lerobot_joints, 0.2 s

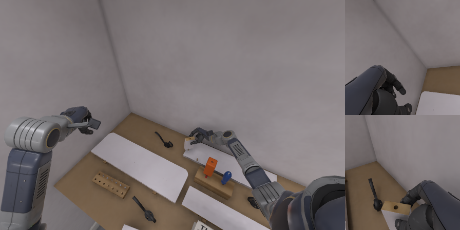R joints 48 34 -56 47 89 -44 -29, 585 -224 982, 4 66 -75, 100 -1 5, 15, tips 12 31 124, 19 60 125, 5 61 125, -10 43 56, -22 42 51. L joints 43 40 -47 119 20 -92 22, 517 211 1287, 26 -1 -97, -97 0 -26, 10, tips 15 -29 125, 16 -64 125, 6 -44 74, -10 -41 66, -21 -39 59. Torso joints 843. Base. Camera 114 -17 1706, 69 -14 -71, -20 -98 0
{"right_j1.pos": 48.2, "right_j2.pos": 33.9, "right_j3.pos": -55.9, "right_j4.pos": 47.1, "right_j5.pos": 89.3, "right_j6.pos": -44.3, "right_j7.pos": -29.4, "right_grip.pos": 15, "right_thumb_x.pos": 11.7, "right_thumb_y.pos": 30.7, "right_thumb_z.pos": 123.7, "right_index_x.pos": 18.8, "right_index_y.pos": 59.9, "right_index_z.pos": 125.2, "right_middle_x.pos": 5.1, "right_middle_y.pos": 60.5, "right_middle_z.pos": 124.9, "right_ring_x.pos": -10.0, "right_ring_y.pos": 42.7, "right_ring_z.pos": 55.8, "right_little_x.pos": -21.8, "right_little_y.pos": 41.8, "right_little_z.pos": 50.8, "left_j1.pos": 43.1, "left_j2.pos": 40.0, "left_j3.pos": -47.3, "left_j4.pos": 118.9, "left_j5.pos": 19.6, "left_j6.pos": -91.7, "left_j7.pos": 22.1, "left_grip.pos": 10, "left_thumb_x.pos": 15.2, "left_thumb_y.pos": -29.5, "left_thumb_z.pos": 124.6, "left_index_x.pos": 15.5, "left_index_y.pos": -64.4, "left_index_z.pos": 125.4, "left_middle_x.pos": 6.4, "left_middle_y.pos": -43.5, "left_middle_z.pos": 74.1, "left_ring_x.pos": -9.6, "left_ring_y.pos": -40.7, "left_ring_z.pos": 65.6, "left_little_x.pos": -21.0, "left_little_y.pos": -39.3, "left_little_z.pos": 59.2, "t1.pos": 842.5, "forward.pos": 0.0, "left.pos": 0.0, "turn_left.pos": 0.0}

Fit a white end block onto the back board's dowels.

{"right_j1.pos": 49.2, "right_j2.pos": 33.2, "right_j3.pos": -56.7, "right_j4.pos": 48.5, "right_j5.pos": 87.3, "right_j6.pos": -43.3, "right_j7.pos": -25.7, "right_grip.pos": 0, "right_thumb_x.pos": 17.3, "right_thumb_y.pos": 66.8, "right_thumb_z.pos": 106.7, "right_index_x.pos": 19.9, "right_index_y.pos": 37.5, "right_index_z.pos": 115.3, "right_middle_x.pos": 5.0, "right_middle_y.pos": 45.3, "right_middle_z.pos": 117.7, "right_ring_x.pos": -10.1, "right_ring_y.pos": 43.0, "right_ring_z.pos": 55.6, "right_little_x.pos": -21.5, "right_little_y.pos": 41.8, "right_little_z.pos": 50.7, "left_j1.pos": 43.1, "left_j2.pos": 40.0, "left_j3.pos": -47.4, "left_j4.pos": 118.9, "left_j5.pos": 19.6, "left_j6.pos": -91.7, "left_j7.pos": 22.1, "left_grip.pos": 10, "left_thumb_x.pos": 15.9, "left_thumb_y.pos": -29.3, "left_thumb_z.pos": 124.6, "left_index_x.pos": 15.4, "left_index_y.pos": -64.3, "left_index_z.pos": 125.3, "left_middle_x.pos": 6.4, "left_middle_y.pos": -43.6, "left_middle_z.pos": 73.9, "left_ring_x.pos": -9.6, "left_ring_y.pos": -40.4, "left_ring_z.pos": 64.8, "left_little_x.pos": -21.6, "left_little_y.pos": -39.6, "left_little_z.pos": 58.9, "t1.pos": 842.6, "forward.pos": -0.1, "left.pos": 0.1, "turn_left.pos": 0.0}
